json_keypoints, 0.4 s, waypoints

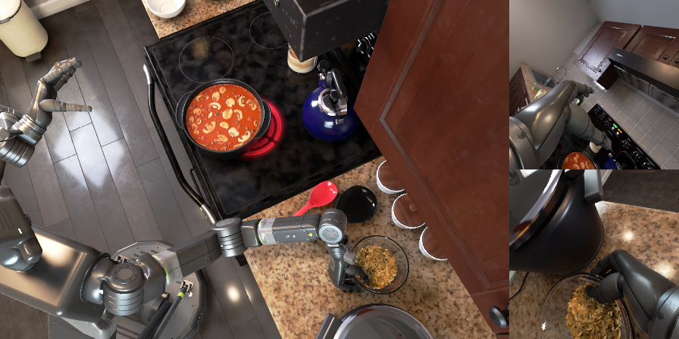R 261 -788 58, 0 -83 -56, -81 33 -48, 12, tips 15 32 124, 21 57 126, 4 61 125, -12 59 122, -28 58 109. L 416 23 452, 60 -80 -2, -76 -56 -33, 96, tips 15 12 123, 21 -106 124, 4 -106 125, -13 -107 122, -28 -104 102. Camera 47 -604 1344, 32 16 -93, 35 -94 -4
{"right": {"points": [260.7, -688.6, 126.0, 274.2, -792.9, 66.1, 248.3, -782.5, 50.6], "thumb": [15.5, 31.6, 124.2], "index": [21.0, 56.6, 125.6], "middle": [4.2, 60.5, 125.0], "ring": [-12.4, 59.1, 122.2], "little": [-27.9, 58.4, 109.2]}, "left": {"points": [344.2, 118.9, 453.8, 371.6, -9.8, 432.4, 459.8, 54.9, 470.9], "thumb": [15.0, 12.0, 123.1], "index": [21.1, -105.6, 124.2], "middle": [4.0, -106.2, 125.3], "ring": [-12.6, -106.9, 121.5], "little": [-28.2, -104.4, 102.2]}}

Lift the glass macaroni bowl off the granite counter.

{"right": {"points": [261.8, -688.6, 126.1, 273.1, -792.0, 64.8, 251.9, -783.5, 52.1], "thumb": [14.6, 39.0, 124.3], "index": [20.9, 56.3, 124.9], "middle": [4.2, 62.2, 124.8], "ring": [-12.3, 59.5, 121.9], "little": [-27.9, 53.4, 109.2]}, "left": {"points": [344.4, 118.9, 453.6, 371.8, -9.8, 432.3, 460.0, 54.9, 470.9]}}
